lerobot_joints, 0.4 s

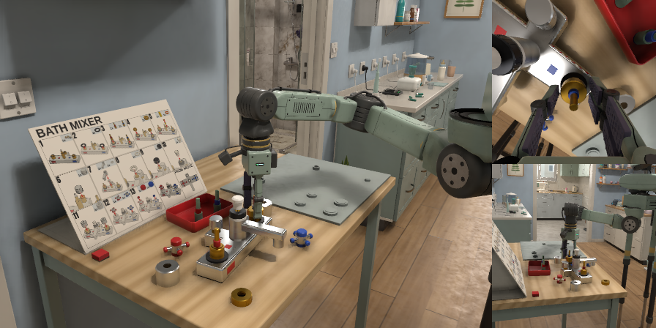R joints 51 95 -78 112 99 -99 -151, 675 42 73, 0 0 -100, 55 -84 0, 46. Torso joints 601. Base. Camera 366 866 495, 35 -87 -34, -93 -38 0
{"j1.pos": 50.7, "j2.pos": 94.7, "j3.pos": -78.1, "j4.pos": 111.9, "j5.pos": 98.8, "j6.pos": -99.1, "j7.pos": -150.7, "grip.pos": 38, "t1.pos": 600.8, "forward.pos": 0.0, "left.pos": 0.0, "turn_left.pos": 0.0}

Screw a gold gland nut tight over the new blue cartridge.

{"j1.pos": 50.8, "j2.pos": 94.7, "j3.pos": -78.1, "j4.pos": 112.0, "j5.pos": 98.8, "j6.pos": -99.1, "j7.pos": -153.5, "grip.pos": 23, "t1.pos": 600.8, "forward.pos": 0.0, "left.pos": 0.0, "turn_left.pos": 0.0}
